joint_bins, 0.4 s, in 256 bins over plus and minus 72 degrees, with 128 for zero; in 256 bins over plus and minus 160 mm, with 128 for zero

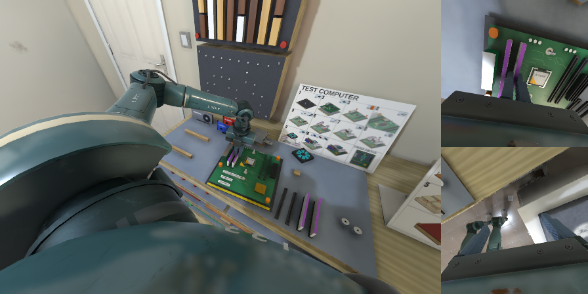R joints 109 83 -103 118 -85 94 -145, 361 -381 215, 0 0 -100, 0 -100 0, 110. L joints 86 60 -106 97 -94 72 -121, 454 327 67, 0 0 -100, 36 -93 0, 6. Torso joints 433. Base. Head 46 44. Camera 85 59 545, 50 52 -70, 72 -69 0

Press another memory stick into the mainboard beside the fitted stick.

128 128 128 128 128 128 128 255 129 128 128 129 128 128 129 48 128 128 128 128 128 128
